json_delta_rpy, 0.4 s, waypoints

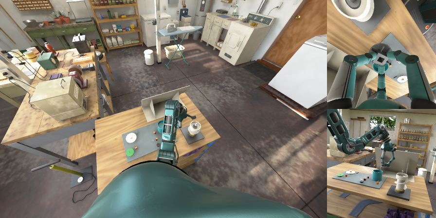R 475 -224 1041, 0 2 -100, -37 93 2, 31, tips 0 -23 152, 21 12 152, -21 12 152. Base. Camera 104 -20 1713, 60 -16 -78, -26 -97 0

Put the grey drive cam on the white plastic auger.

{"arm": {"position": {"x": -28.4, "y": -140.8, "z": 20.1}, "rotation": {"roll": -0.9, "pitch": -0.4, "yaw": -14.8}, "grip": 0.12, "thumb": {"thumb_x": 0.0, "thumb_y": 11.2, "thumb_z": -4.1}, "index": {"index_x": -12.8, "index_y": -7.3, "index_z": -6.2}, "middle": {"middle_x": 13.9, "middle_y": -7.3, "middle_z": -6.3}}, "base": {"forward": -0.1, "left": 0.0, "turn_left": 0.0}}
